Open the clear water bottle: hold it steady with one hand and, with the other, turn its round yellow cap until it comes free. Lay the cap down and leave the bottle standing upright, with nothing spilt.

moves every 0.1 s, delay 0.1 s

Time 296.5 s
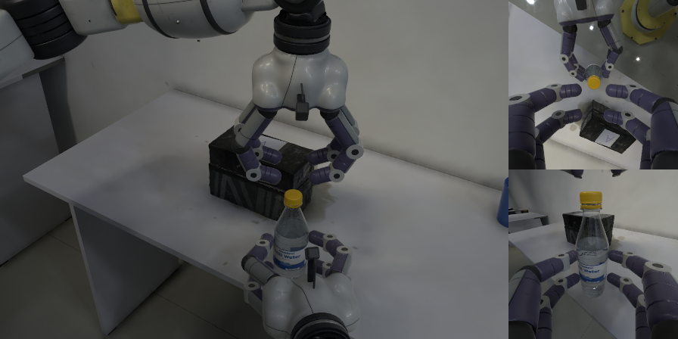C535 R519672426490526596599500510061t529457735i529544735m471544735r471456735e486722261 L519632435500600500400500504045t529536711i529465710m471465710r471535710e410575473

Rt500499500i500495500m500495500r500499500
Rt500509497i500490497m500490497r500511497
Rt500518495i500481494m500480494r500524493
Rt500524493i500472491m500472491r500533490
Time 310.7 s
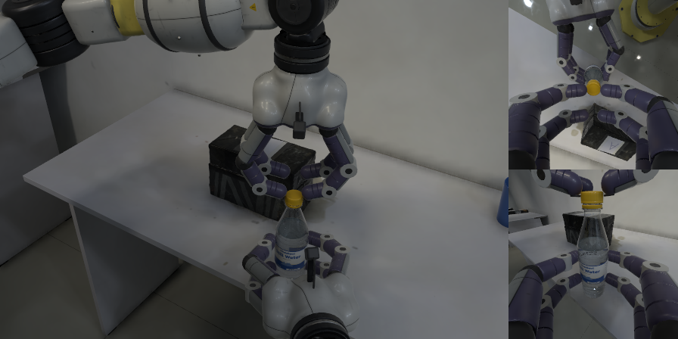C535 R519672426490526596599500510050t529462734i529538734m471539734r471461734e486722261 L520639434500600500400500508025t529526711i529475711m471479711r471521711e411579474

Lm500505500r500495500
Lm500505500r500495500
Lm500505500r500495500
Lm500505500r500495500
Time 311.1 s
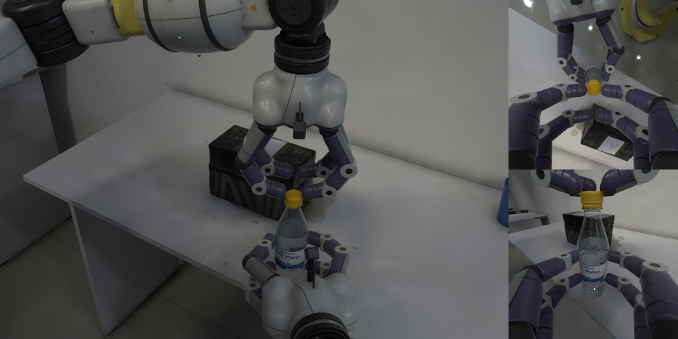C535 R519672426490526596599500510050t529462734i529538734m471539734r471461734e486722261 L520640434500600500400500508025t529526710i529475711m471485711r471515711e411579474

Lm500505500r500495500
Lt500495499i500505498m500503498r500497498
hold
Lt500494499i500507498m500504498r500496498
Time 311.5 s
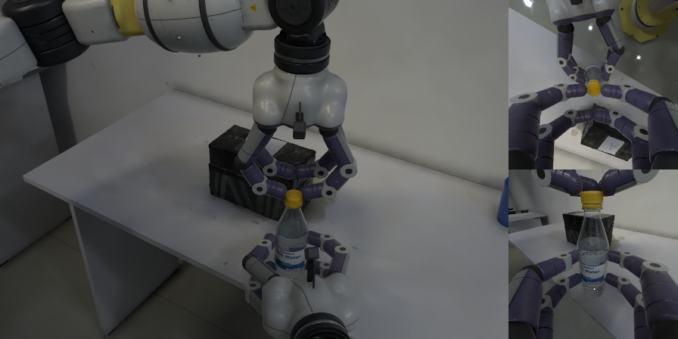C535 R519672426490526596599500510050t529462734i529538734m471539734r471461734e486722261 L520639434500600500400500508024t529525710i529476711m471489710r471511710e411579474

Lm500504498r500496498
hold
hold
L500504500
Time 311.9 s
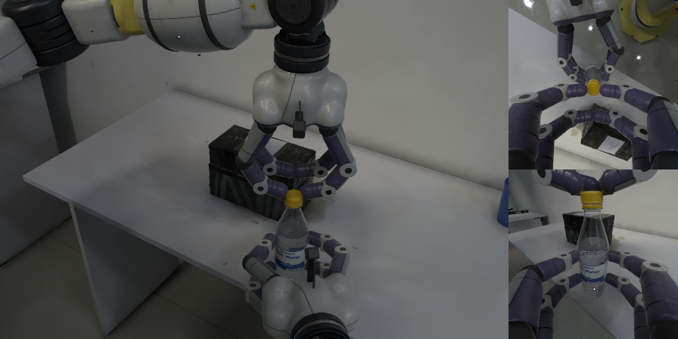C535 R519672426490526596599500510050t529462734i529538734m471539734r471461734e486722261 L520639434500600500400500508022t529524711i529476711m471489710r471511710e411579474

L500506500
L501508500
L501510500
L500511500
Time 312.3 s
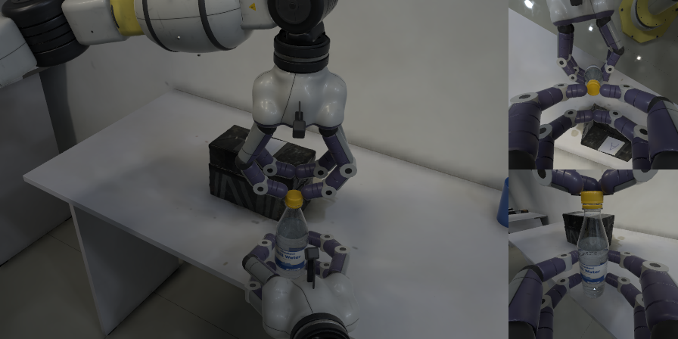C535 R519672426490526596599500510050t529463734i529539734m471539734r471461734e486722261 L520639434500600499400500508022t529524710i529476711m471489710r471511710e411579474

L500511500
hold
hold
hold
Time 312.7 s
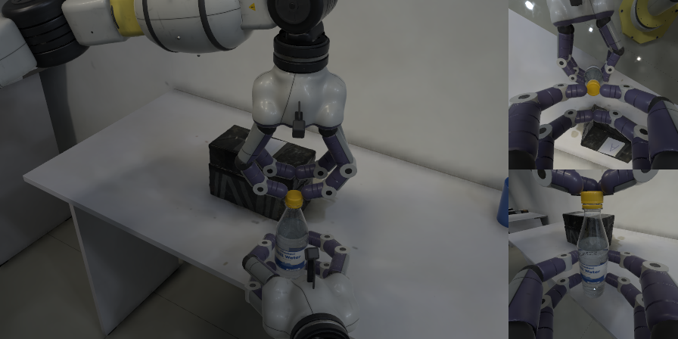C535 R519672426490526596599500510050t529463734i529539734m471539734r471461734e486722261 L520640434500600499400501508022t529524710i529476710m471489710r471511710e410580474

L501511500
L501512500
hold
L500513500
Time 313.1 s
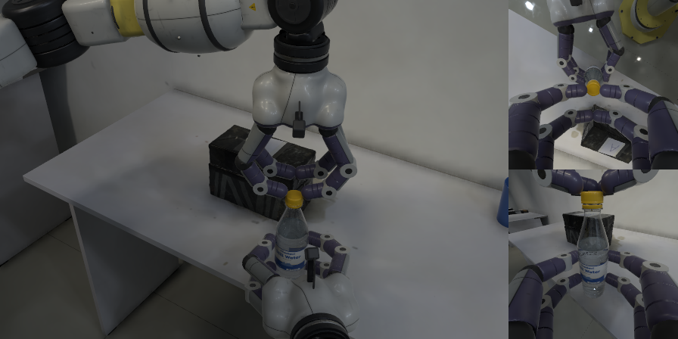C535 R519672426490526596599500510050t529463734i529539734m471539734r471461734e486722261 L520640434500600498400501508023t529524709i529476710m471489710r471511710e410580474

hold
hold
L501506500
L501500500t500497500i500505499m500502499r500498499
